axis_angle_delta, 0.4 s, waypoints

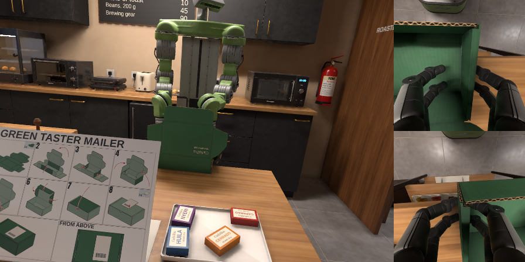R 536 -110 806, 10 7 -99, 1 100 7, 3, tips 18 -7 142, 18 12 143, -18 13 144, -18 -6 144. L 569 106 819, 1 8 -100, 1 100 8, 51, tips 19 33 147, 18 -34 146, -18 -32 146, -18 33 146. Base. Camera 1579 86 1243, -96 -4 -28, -6 100 8

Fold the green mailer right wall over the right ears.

right position: -0.2 0.0 0.6; rotation: 0.07 -0.24 0.97 0.1; gripper: 0.0; thumb: 0.0 2.2 -1.5; index: 0.0 -3.6 -2.5; middle: 0.0 -3.8 -2.7; ring: 0.0 3.9 -3.1
left position: 0.3 2.4 8.1; rotation: -0.47 -0.08 -0.88 9.4; gripper: 4.0; thumb: 0.0 -0.6 0.0; index: 0.0 0.6 0.0; middle: 0.0 0.5 0.0; ring: 0.0 -0.6 0.0
base: 0.0 0.0 0.0
